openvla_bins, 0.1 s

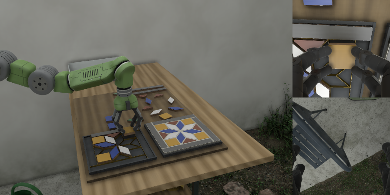R -461 291 609, 5 91 41, 35 -40 85, 126, tips 18 -74 147, 18 74 147, -18 74 147, -18 -74 147. L -76 122 1120, 5 91 41, 95 -17 26, 30, tips 18 23 146, 18 -23 146, -18 -23 146, -18 26 146. Base. Camera 630, -5 -91 -41

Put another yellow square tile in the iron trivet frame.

128 128 128 128 128 128 255 128 128 128 128 128 128 128 128 128 128 128 128 128 131 129 128 128 128 32 128 128 128 128 128 128 128 128 128 128 128 128 128 128 128
